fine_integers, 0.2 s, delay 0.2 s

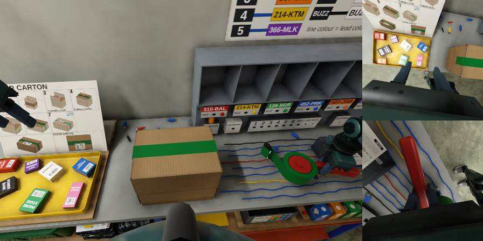R 457 -512 78, -1 0 -100, -96 28 1, 22. L 406 380 368, 26 -1 -97, -1 -100 1, 56. Base. Head 0 44. Camera 112 0 656, 72 0 -70, 0 -100 0
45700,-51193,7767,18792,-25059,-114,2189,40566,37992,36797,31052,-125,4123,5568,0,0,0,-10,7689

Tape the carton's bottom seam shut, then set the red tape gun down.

45686,-51183,2874,18883,-25066,-140,43,40528,38019,36801,31049,-125,4127,5568,-6,23,-2,-3,7687
